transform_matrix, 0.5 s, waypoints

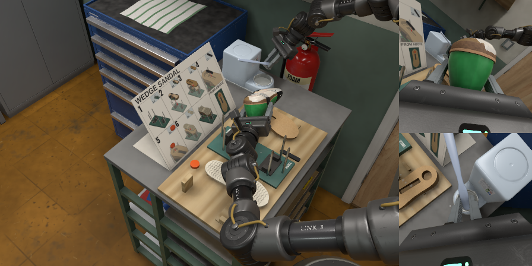R 673 -482 143, 43 34 -84, 81 -56 18, 17. L 558 -120 244, 21 -98 -3, -90 -21 38, 74. Base. Camera 251 726 1096, 36 -56 -74, -85 -53 0
right matrix: 0.409 0.807 0.426 0.673 0.755 -0.561 0.338 -0.482 0.512 0.183 -0.839 0.143; gripper: 0.017
left matrix: 0.376 -0.902 0.214 0.558 0.051 -0.210 -0.976 -0.120 0.925 0.378 -0.033 0.244; gripper: 0.074
base: 0.000 0.000 0.000

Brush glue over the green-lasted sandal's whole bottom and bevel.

right matrix: 0.398 0.808 0.433 0.681 0.760 -0.555 0.338 -0.487 0.514 0.195 -0.836 0.063; gripper: 0.000
left matrix: 0.136 -0.981 0.140 0.567 0.045 -0.135 -0.990 -0.110 0.990 0.141 0.026 0.249; gripper: 0.065
